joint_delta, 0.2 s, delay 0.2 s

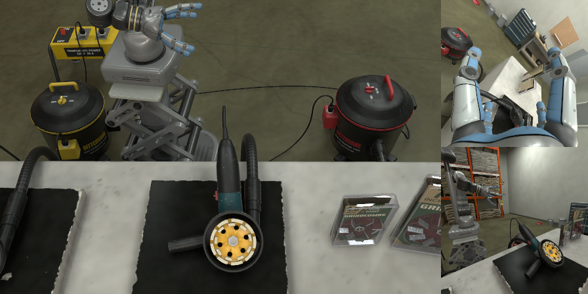R joints 82 -4 120 73 84 -27, 276 -235 1177, 94 17 -31, 18 -98 3, 126, tips 0 -73 123, 72 0 123, 0 72 123, -72 0 123. Torso joints 191. Camera 541 -1074 1803, -16 60 -78, 98 18 -6

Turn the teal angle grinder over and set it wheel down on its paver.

R501518496508495485496t500505500i495500500m500495500r505500500
